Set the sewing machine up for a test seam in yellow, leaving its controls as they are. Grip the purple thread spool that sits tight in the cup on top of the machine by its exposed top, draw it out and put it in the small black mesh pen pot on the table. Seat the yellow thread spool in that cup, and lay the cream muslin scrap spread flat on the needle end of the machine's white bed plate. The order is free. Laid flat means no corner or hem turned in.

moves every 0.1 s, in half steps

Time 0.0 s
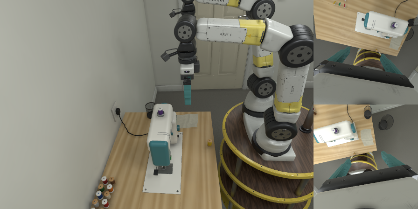C537 R535617521500600500512500599110e619574516 L523625429500600500512500599110e607574412

R502500500 L502500500
R495508490 L507514505500502500500
R482522478 L515534513
R466538463 L522558522500504498500
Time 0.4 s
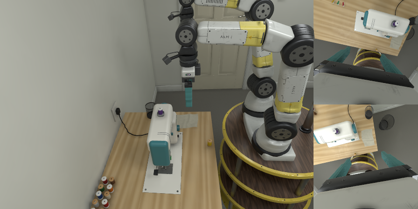C537 R533619519500600500512500599110e617574516 L524628431500600500513500599110e609574411

R453550452 L529580531500508498500
R446560445 L532594537500510498500
R444562441500500502460 L534596537500508498500
R444562441500500502460 L534596537500508498500
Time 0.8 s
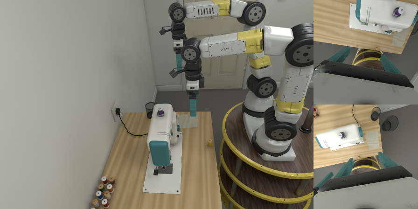C537 R519633506500600500512499599078e607576514 L531651439502600499519500598110e612573411

R444562441498502500471 L534596537500508498500
R442562441 L534596537500508498500
R442562441500500502500 L532596537500508498500
R444560441 L532594537500510498500
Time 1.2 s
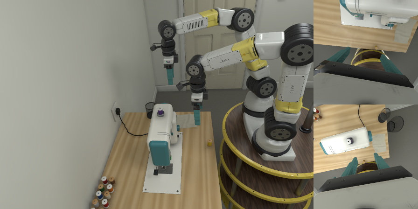C537 R507646495501600500512500599060e594580510 L537670447504600498525501597110e610574413

R444560439 L534596537500510498500
R444562441 L534596539500508498500
R446564443 L534596539500508496500
R455564454 L534596537500508498500
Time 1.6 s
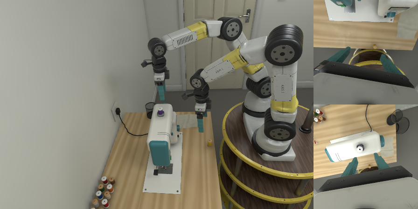C537 R493662480501600500512500599060e579587504 L545695456507600497532501595110e601575417

R466562465 L534596537500508498500
R480552480 L534594539500508498500
R491542489 L532594539500510498500
R500526496 L534596537502508498500
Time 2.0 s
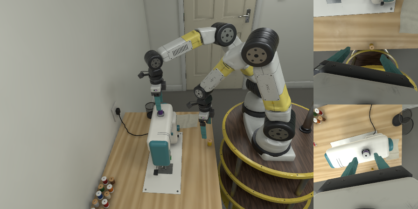C537 R489672476500600500512500599060e573592501 L551714463508600496538501592110e587579427

R502512500 L532598535502508498500
L527590528
L522578518500504500500
L515562511500504500500
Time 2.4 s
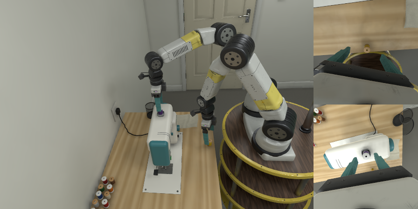C537 R489674476500600500512500599060e573592501 L557736470510599495543500590110e573588441

L511548505
L506530501
hold
hold
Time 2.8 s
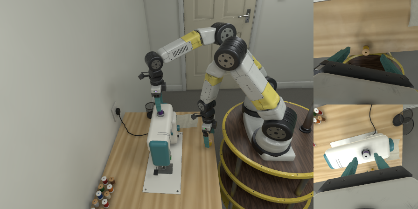C537 R489674476500600500512500599060e573592501 L558742470509599495543500590110e568592447

L502498500
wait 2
R504496498
L504498500
R504498500
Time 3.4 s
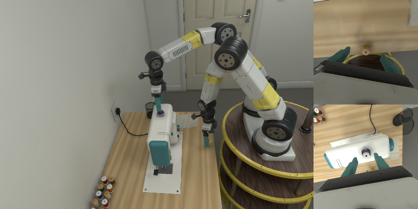C537 R489674476500600500512500599060e573592501 L558741470509599495543500590110e569592447

hold
hold
R502512500 L502512500
R500524502 L502524500
R498526504 L500526500
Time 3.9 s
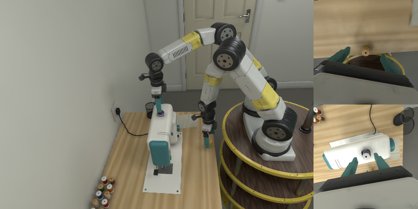C537 R489676476500600500512500599060e572592501 L558744470510599495543500590110e567593449

R500520502 L500520500
R502510500 L502512498
hold
hold
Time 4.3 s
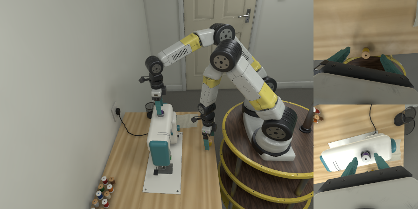C537 R489679476500600500512500599060e572593501 L558747470509599495543500590110e565595451

hold
R502500500500500500460 L502498500500500500460
R502500500500500500460 L502498500500500500460
R502498500500500500460 L502500500500500500460
L502500500500500500460
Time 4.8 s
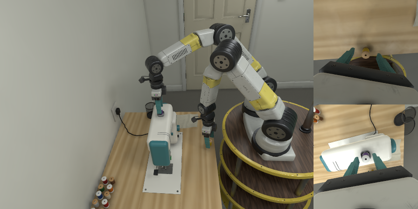C537 R489679476500600500512500599050e571593501 L558747470510599495543500590080e565595451

R504498500500500500460 L502500500500500500460
R504500500500500500472 L502498500500500500460
L502498500500500500460
L502500500500500500464
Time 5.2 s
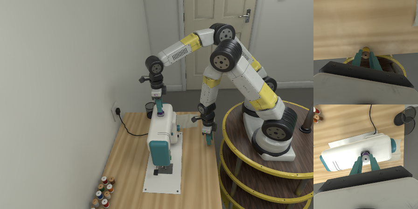C537 R489679476500600500512500599027e572593501 L558747470510599495543500590027e565595451

hold
hold
R502498500 L500496500
R502486500 L498478500
R500470500 L494454501
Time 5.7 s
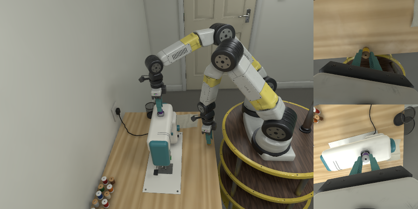C537 R489678477500600500512500599027e572593501 L557744470510599495543500590026e566594449

R497456506 L480432500
R492452519 L464420503
R480464540 L454414504500500500500
R468482559 L448414503
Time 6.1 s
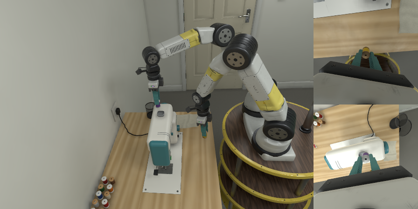C537 R485669483500600500512500599027e571593502 L549726471509599496543500590026e574586437

R457502577 L446416503
R452518587 L444416505
R453530591 L444416505
R455536593 L444416505
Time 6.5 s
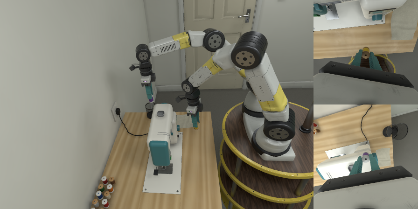C537 R474674502501600500512500599027e563601508 L536707472509599496543500590026e579582430

R461542592 L442416506
R469548591 L442418506
R476554589 L440420504
R484558588 L438422504
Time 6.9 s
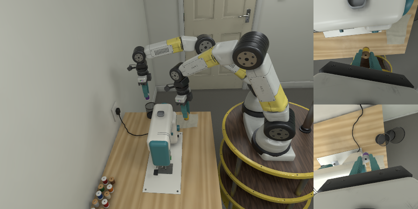C537 R468684520501600500512500599027e556610516 L524691473509599496543500590026e580582429

R492564585 L434424506
R498566583 L430430507
R502570582 L422440506
R504572578500502502500 L416454506
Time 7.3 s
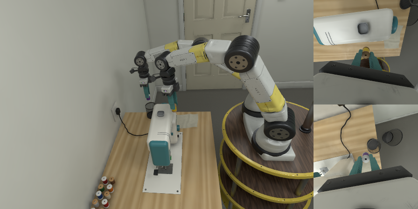C537 R466701541500600500512500599027e552618526 L506674475510599496543500590026e573586431

R503574568 L412476507
R503574556 L416496506
R503562536 L440514504
R504544518 L468522501
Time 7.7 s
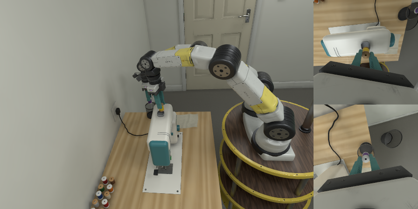C537 R466716552500600500513501599027e550625532 L490674476510599495543500590026e561595436

R504520504 L488516499
hold
R502498498
R502498498
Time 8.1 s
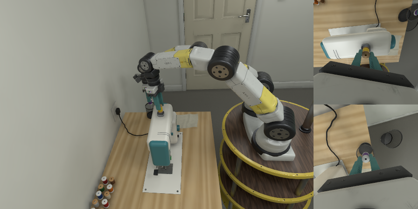C537 R466718552500600500513500599027e550626533 L489676476509599495543500590026e560596437

hold
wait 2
R504496496 L504498498
hold
hold
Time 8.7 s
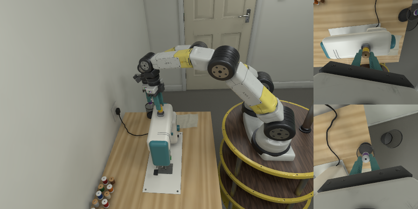C537 R467718552500600500513500599027e550626533 L489676476509599495543500590026e560596437

hold
R500518500 L502506498
R500542500 L502514496
R502558500 L502514496
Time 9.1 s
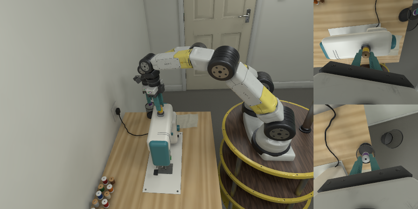C537 R466722552500600500513500599027e549628533 L489677476510599495543500590026e559596437

R502562498 L502510498
R502564498 L502510500
R502562498 L502510498
R502550498 L502510498
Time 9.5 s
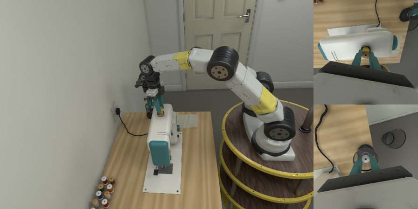C537 R466737552500600500513500599027e546635534 L489680476510599495543500590026e559597437

R502538498 L504508498
R504528498 L504504498
R502520498500500500510
R502510500500500500504
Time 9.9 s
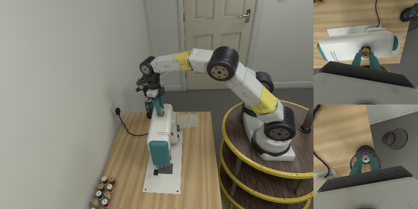C537 R466744552500600500513500599027e545639534 L489681476509599495543500590026e559597437

hold
hold
hold
hold
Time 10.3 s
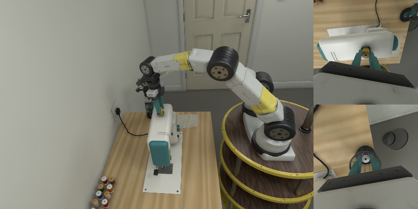C537 R466745552500600500513500599031e545639534 L489681476509599495543500590026e559597437

hold
hold
L502498498
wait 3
R502476498 L504498498500500500518
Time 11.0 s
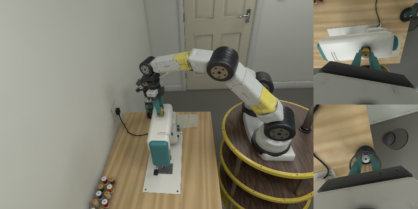C537 R466745552500600500513500599031e545639534 L489681476509599495543500590026e559597437

R502454498 L504496500
R502432498 L504476500
R504418500 L506456501
R506416503 L527450509500498502500
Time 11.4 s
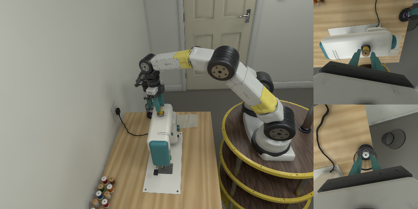C537 R466734552500600500513500599031e547632533 L489677476510599495543500590037e560596437

R513426509500500500540 L546458522500496502481
R533438529500502500540 L561478532500494502500
R553448549500502500540 L568504542502492502500
R564458562500502500540 L569534550502490502500
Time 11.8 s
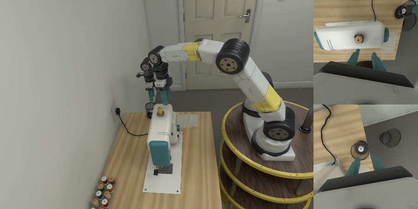C537 R473717559499600500514500599054e554621536 L501672483508600496539500592041e569589437

R569466568500504500540 L565558552502490502500
R573472571500504498538 L559572552500490504500
R573472571500504498500 L557578551500490504500
R573474569500504500500 L553582549502490504500
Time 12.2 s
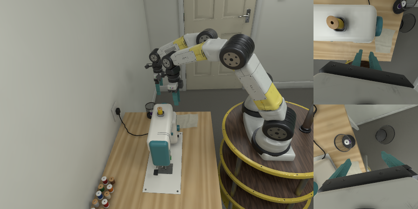C537 R486711572500600500516500599110e565612543 L513684494506600497532501595026e572588441

R573474567500504500500 L549584548502490502500
R571474565500504500500 L545584548502490502500
R564476562 L541588546502490504500
R551482547502502498500 L535590545502490504500
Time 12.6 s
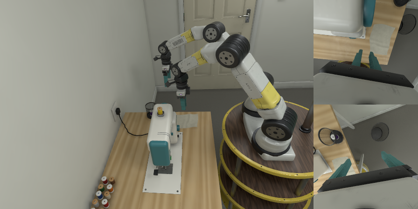C537 R501706588499600499519501598110e575606549 L523704505504600498525501597026e571591451

R533488529502502498500 L527592546502490504500
R517494512 L512596543502490504500
R506496503 L500598538502490504500
L487596533502492504500
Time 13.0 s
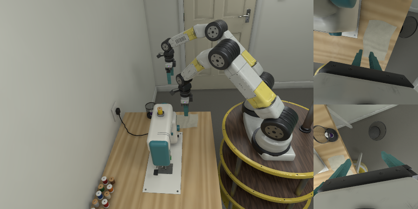C537 R507704594500600500520500598110e578605550 L527728516502600499516501599026e565601464

L480594526502492504500
L483582516
L489566511502498502500
L495550507500498502500
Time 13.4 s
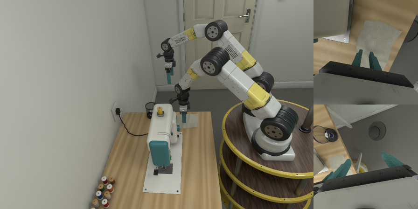C537 R507704594500600500520500598110e578605550 L524747521501600500512500599026e559614473

L498540502
R504498498 L500522498
hold
L502498498
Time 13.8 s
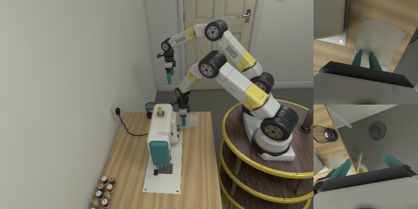C537 R508704594500600500520500598110e578605550 L523753521500600499512501599026e558617476

hold
hold
L502508498
L506518497
L519516488
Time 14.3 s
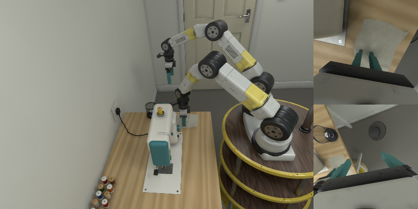C537 R508704594500600500520500598110e578605550 L523754522500600500512500599026e558618476

L538512476
L559510464500500500500
L572508455
L573506441500500498500
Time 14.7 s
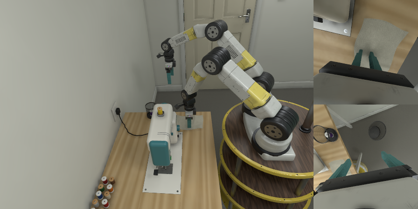C537 R508704594500600500520500598110e578605550 L534754516499600500512500599026e562612475

L565506425
L540506412500500496500
L517506402
L502506397499500494500
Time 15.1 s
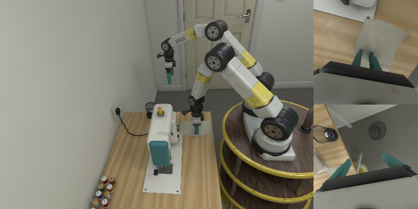C537 R508704594500600500520500598110e577605550 L542754498501600500512500599026e563606468

L496506398499500494500
L492506398499500494500
L494506398499500494500
L494506396499500494500
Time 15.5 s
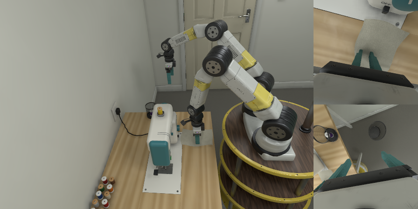C537 R508704594500600500520500598110e578605550 L540754477505600500512500599026e558603454

L492506398499500494500
L492506398499500494500
L492506398499500494500
L490506398
